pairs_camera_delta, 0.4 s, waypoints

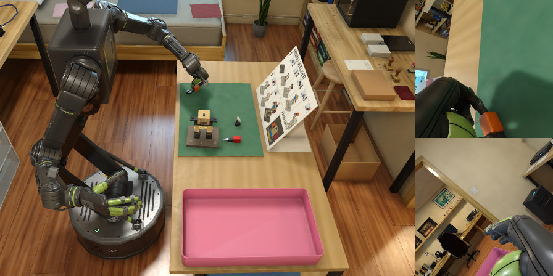R -225 139 1059, 85 -38 37, 53 56 -64, 96, tips 15 -12 123, 21 106 124, 4 106 125, -13 107 122, -28 104 102. L -56 -257 1821, -36 49 79, -72 39 -57, 12, tips 14 -30 124, 16 -71 125, 6 -43 72, -10 -40 63, -21 -39 57. Base. Camera 1963, 4 -70 -72

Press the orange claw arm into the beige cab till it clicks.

R: position x=+0 y=+0 z=+0 | L: position x=+0 y=+1 z=+0 grip=-12 thumb thumb_x=+3 thumb_y=-20 thumb_z=-7 index index_x=+1 index_y=+20 index_z=-5 middle middle_x=+0 middle_y=+0 middle_z=-5 ring ring_x=+0 ring_y=+0 ring_z=-5 little little_x=+0 little_y=-1 little_z=-3 | base forward=+0 left=+0 turn_left=+0.0
